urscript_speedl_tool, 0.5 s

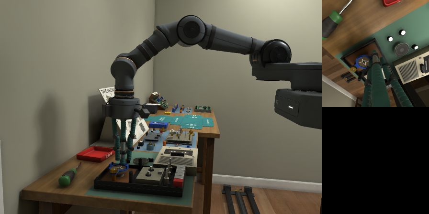R -117 286 854, -1 100 0, -10 0 100, 28. Base. Camera 350, 0 13 99, 100 -3 0

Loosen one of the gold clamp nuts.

speedl(in_tool([0.001, -0.001, 0.000, 0.01, 0.01, 2.23]), a=5)
rq_move(199)
set_base([0.000, 0.000, 0.000])
